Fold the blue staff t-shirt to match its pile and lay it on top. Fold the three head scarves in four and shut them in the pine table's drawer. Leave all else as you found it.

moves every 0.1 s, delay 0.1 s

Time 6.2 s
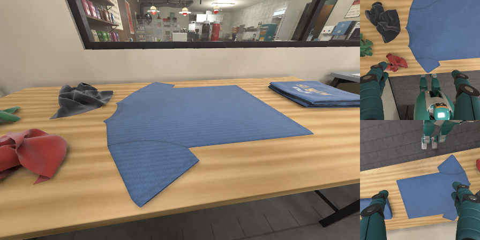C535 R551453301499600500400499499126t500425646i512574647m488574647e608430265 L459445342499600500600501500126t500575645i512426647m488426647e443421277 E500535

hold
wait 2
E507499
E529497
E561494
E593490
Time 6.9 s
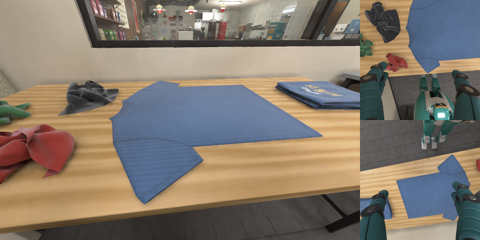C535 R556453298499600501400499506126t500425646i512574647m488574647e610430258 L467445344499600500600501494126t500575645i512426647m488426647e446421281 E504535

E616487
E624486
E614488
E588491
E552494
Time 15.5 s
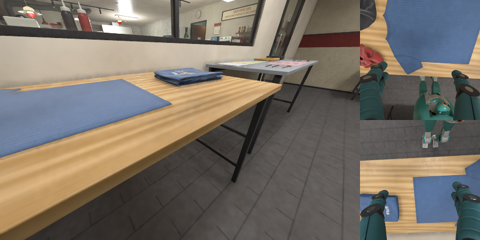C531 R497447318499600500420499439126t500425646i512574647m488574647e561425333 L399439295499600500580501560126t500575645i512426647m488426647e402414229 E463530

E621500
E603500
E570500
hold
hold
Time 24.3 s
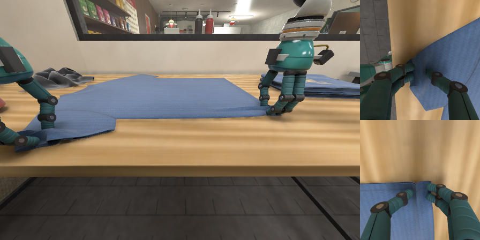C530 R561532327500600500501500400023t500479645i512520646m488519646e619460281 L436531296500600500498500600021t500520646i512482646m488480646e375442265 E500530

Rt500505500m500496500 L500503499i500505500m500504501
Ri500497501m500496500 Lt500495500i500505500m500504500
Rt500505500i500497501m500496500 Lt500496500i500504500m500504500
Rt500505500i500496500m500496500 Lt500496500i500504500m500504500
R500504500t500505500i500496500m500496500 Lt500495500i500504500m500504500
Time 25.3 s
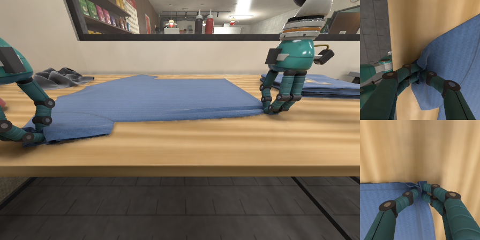C530 R561532327500600501501501400004t500489646i512511647m488510647e619460281 L436531296500600500498500600000t500509646i512493647m488491646e375442265 E500530

Ri500494499m500493499 L499503500i500506499m500505500
R501503500i500494500m500498499 Lm500506500
Ri500494500 L500502501m500506500
Ri500494499 Lt500497499i500503499m500501499
Rt500509496i500493497m500492497 L500503501t500483492i500513494m500511494
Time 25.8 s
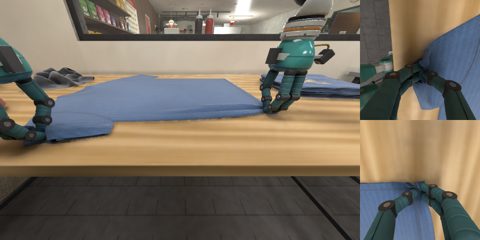C530 R561531327500600500501500400002t500488646i512507647m488507647e619460281 L436531296500600500498500600000t500511646i512496647m488496647e375442265 E500530

Rt500522489i500484492m500482492 Lt500472484i500522488m500520488
Rt500532480i500476486m500474486 Lt500466477i500527483m500525484
Rt500534477i500475484m500473484 Lt500467478m500525485
R500503500t500533478
hold
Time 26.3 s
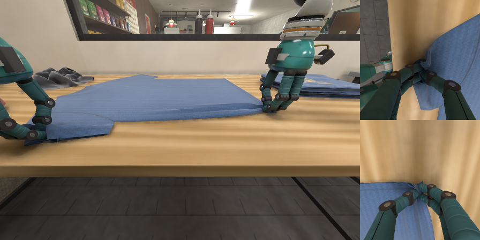C530 R561532327500600501501501400000t500490645i512504646m488504646e620460281 L436531296500600500498500600000t500509645i512498647m488497646e375442265 E500530

R501503500i500476486
L499503499
R501504500
hold
hold
hold
R501503500
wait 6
R501504500
hold
hold
R501501499 L500500499
R501498499499500500500 L500497499498500500500
R500493498498500500500 L500492498498500500500
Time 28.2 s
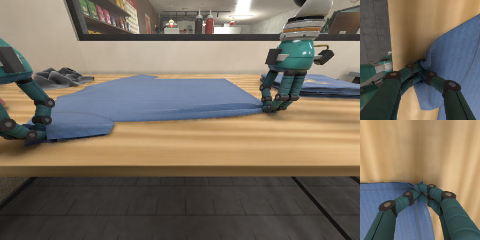C530 R561532327500600501501501400000t500490645i512504646m488504646e620460281 L436531296500600500498500600000t500509645i512498646m488497646e375442265 E500530

R500488496497500500500 L499488496497500500500
R500487494495500500500 L499488493495500500500
R501489491493500500500 L500490492493500500500
R500493489492500499500 L500493490492500500500
R500497488491500499500 L500496487491500500500
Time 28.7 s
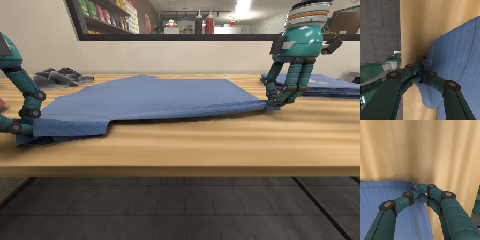C531 R561526324500600493502493400000t500490645i512504646m488504646e619458281 L435526293500600492499508600000t500509645i512498646m488497646e375440263 E500530

R500498486491500500500 L500498485491500500500
R501499485492500500500 L500499485492500500500
R500499485493500500500 L500500485493500500500
R500499485493500500500 L500500485493500500500
R500500486494500500500 L500500486494500500500
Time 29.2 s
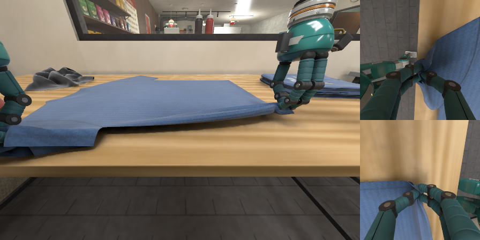C531 R561525316500597478502478403000t500490645i512504646m488504646e619458282 L436524284500597478499522597000t500509645i512498647m488497646e375440263 E500530

R501500486494500500500 L500500486494500500500
R501500485494500500500 L500500485495500500500
R500500485495500500500 L500500485495500500500e500497499
R500500485495500500500 L500500485495500500500
R501500486495500500500 L501500486495500500500
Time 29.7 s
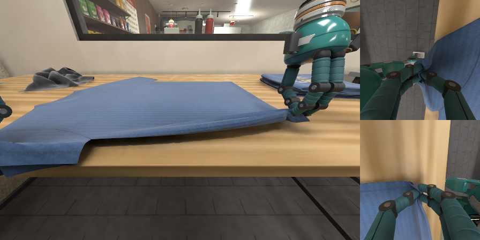C531 R561525307500595467502467405000t500490645i512504646m488504646e620459281 L436524276500595467499533595000t500509645i512498647m488497646e374440263 E500530

R500501489 L500501489496500500500
R500500493498500500500 L500500493498500500500
hold
L500500499
hold
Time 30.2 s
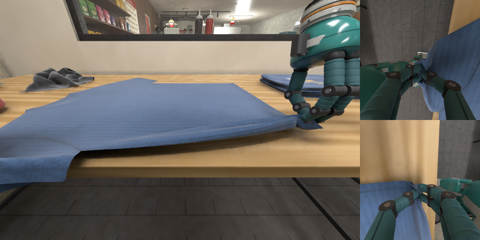C531 R561525302500593462502462407000t500491645i512504646m488504646e621459280 L436524271500593462499538593000t500509645i512498647m488497646e374441262 E500530

hold
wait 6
B491500500
B477500500
B465500500
B462500499
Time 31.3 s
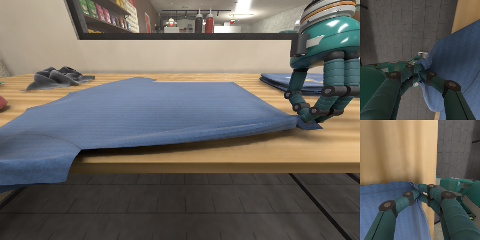C531 R561525302500592462502462408000t500491645i512504646m488504646e621459278 L436525271500592462499538592000t500509645i512498647m488497646e374441261 E500530

B470500499
B487500500
R500502504
hold
hold
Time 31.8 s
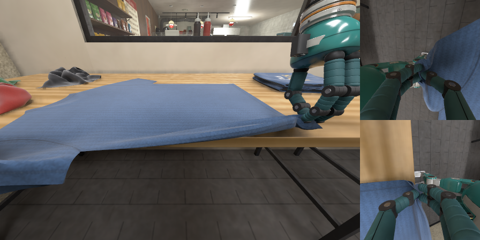C530 R561525302500593462502462407000t500491645i512504646m488504646e621459280 L436524271500593462499538593000t500509645i512498647m488497646e374441262 E500530

hold
hold
hold
hold
hold
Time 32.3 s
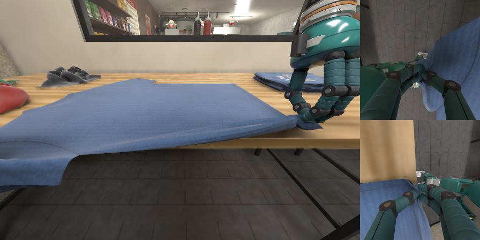C531 R561525302500593462502462407000t500491645i512504646m488504646e621459280 L436524271500593462499538593000t500509645i512498647m488497646e374441262 E500530

hold
hold
hold
R500499501 L500496502
R500498502499500500500 L500492504
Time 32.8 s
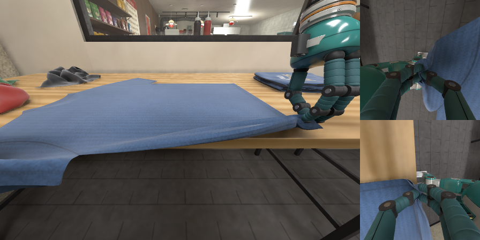C531 R561525302500593462502462407000t500491645i512504646m488504646e621459280 L436524271500593462499538593000t500509645i512498647m488497646e374441262 E500530

R500497503 L500486508501500500500
R499496504498500500500 L500481511
R499496505498500500500 L500480513501500500500
R500496505498500500500 L500480515
R500496505498500500500 L500481515501500500500
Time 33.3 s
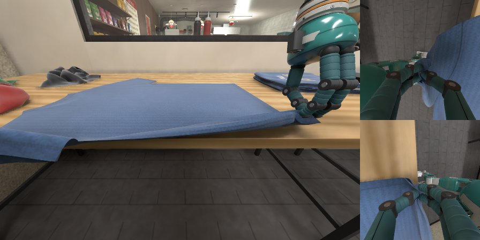C531 R561523304500591459502459409000t500491645i512504646m488504646e619459281 L436514277501593464499536593000t500509645i512498647m488497646e374438261 E500530

R500496505498500500500 L501482516501500500500
R500497505497500499500 L500484517501500500500
R500498506 L500485518502500500500
R500498506498500500500 L500486519502500500500
R500497505497500500500 L500487520502500500500
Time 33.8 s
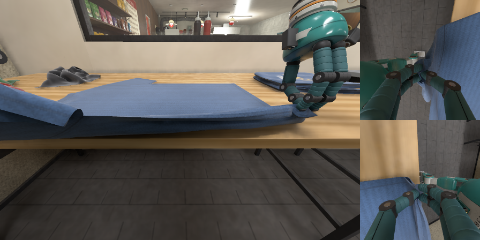C531 R561521307501590456501456410000t500491645i512504646m488504646e617460283 L436506286501594467499533594000t500509645i512498647m488497646e376436263 E500530

R500498505497500500500 L500487521502500500500
R500498505497500500500 L500488521502500500500e507493507
R500498505498500500500 L500489521502500500500
R500498505498500500500 L500490521502500501500
R501499505497500500500 L500492521502500501500
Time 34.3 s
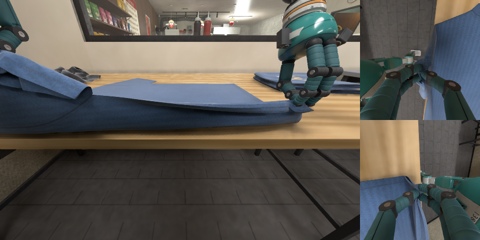C531 R561520310501587451501451413000t500491645i512504646m488504646e614461286 L436499298501595470499530595000t500509645i512498646m488497646e379433266 E500530

R501499506 L500493523503500500500
R500499506498500500500 L500495524503500500500
R500499505497500500500 L500498523502500500500
R500501506497500500500 L500501524
R500501507497500500500 L500503524500500500500
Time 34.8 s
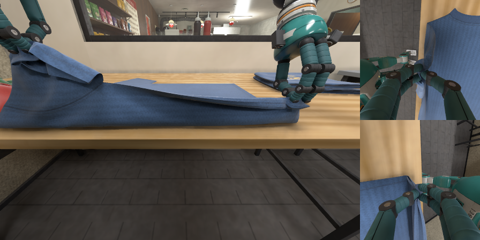C531 R561520312500585447501447415000t500491645i512504646m488504646e612462288 L436497311500596474499526596000t500509645i512498646m488497646e383433272 E500530

R500502506497499500500 L500506523
R500502506497500500500 L500508523499500500500e512503514
R500503506497500499500e493499506 L500509522e512502515
R501503507498500500500e492496506 L500510522e513504514
R500502507498500500500e492497505 L500512521500500500500
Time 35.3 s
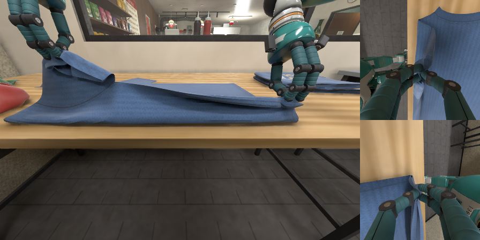C531 R561520316501581442501442419000t500491645i512504646m488504646e608463291 L436500324501596472499528596000t500509645i512498646m488497646e390435280 E500530

R500503506497500500500e491499506 L500513520499500500500
R500504506497500500500 L499514520
R500504506498500500500 L499514520499500501500
R500504506498500500500 L500514519499500500500
R501504506498500500500e492500505 L501516518498500500500
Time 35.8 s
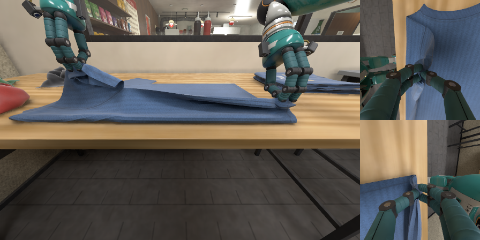C531 R561522319501579438501438421000t500491645i512504646m488504646e603463294 L436508335500595470499530595000t500509645i512498647m488497646e397439288 E500530

R500505505498500500500e491497506 L500518517498500500500
R500504505498500500500e491498506 L500519515498500500500
R500505505498500499500 L499520514498500500500
R500505505 L500520513498500500500
R500506505498500500500 L500521512498500501500
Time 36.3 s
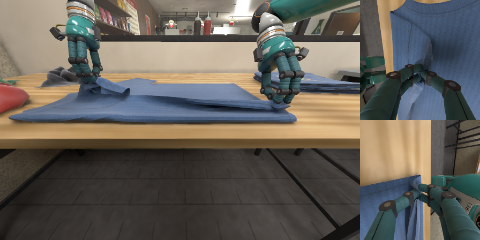C531 R561525322501576435501435424000t500491645i512504646m488504646e599463297 L435518344501594465499535594000t500509645i512498647m488497646e406447296 E500530

R500505504 L500521511498500501500
R500504503499500500500 L500516509499500500500
R500503502499500500500 L499510505
L499505502500500500500
hold
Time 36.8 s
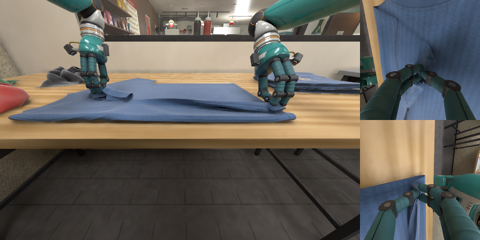C531 R561527324501574433501433426000t500491645i512504646m488504646e595465299 L435526348501593463499537593000t500509645i512498647m488497646e413455300 E500530

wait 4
Rt500530480i500477486m500477486 Lt500469480i500525485m500523486
Rt500517489i500490493m500490493 Lt500482489i500511492m500510493
Rt500496498i500510499m500510499 Lt500504498i500489499m500490499
Rt500483501i500521501m500521501 Lt500517500i500477500m500478500
Rt500480502i500522502m500523502 Lt500520502i500476501m500477502
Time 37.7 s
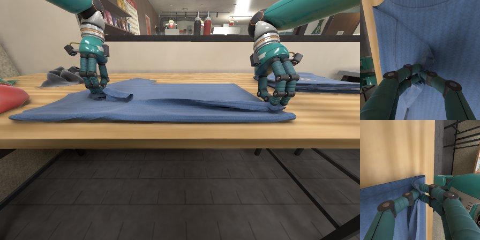C531 R561527324501574433501433426001t500490643i512508645m488508645e595466299 L435526348500593463499537593000t500510643i512493645m488493645e414456300 E500530

Ri500516501 Lt500516502
Rt500494500i500506500m500507500 Lt500506501i500493501m500493501
Rm500501500 Lt500501500i500499500m500499500
Rt500501500
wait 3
R500499500503500500500t500498500i500502500m500502500 L501500500501500500500t500502500i500498500m500499500
R499499499506500500500t500493500i500506500m500507500 L501500499502500500500t500507500i500493500m500494500
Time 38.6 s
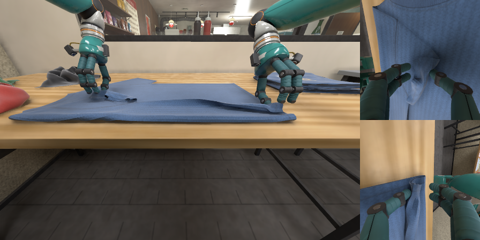C531 R561527324501574433501433426037t500473645i512527647m488526647e595466299 L435526348500593463499537593037t500527646i512474647m488473647e414456300 E500530

R499498499510500500500i500506500 L500499499504500500500
R499498499514500500500 L500499499506500500500m500495500
R499497498516500500500m500502500 L500499498507500500500i500498500
R499498498516500500500 L500499498508500500500
R498499498515500501500e518487487 L501499498508500500500
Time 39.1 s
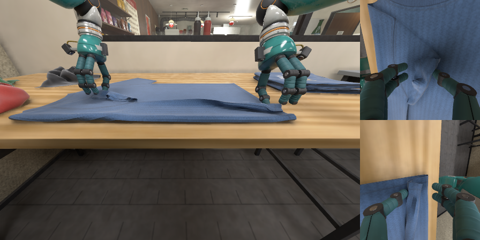C531 R561526324501587450501450413049t500466645i512532647m488533647e604461294 L436526348500596471499529596050t500534646i512467647m488468647e408452298 E500530

R498499498515500501500 L501500498507500500500
R498499497515501500500 L501500497508500500500
R498500497515501500500 L502500496509500500500
R498500497516500501500 L501500496509500500500
R498501496516500501500 L501501497509500500500
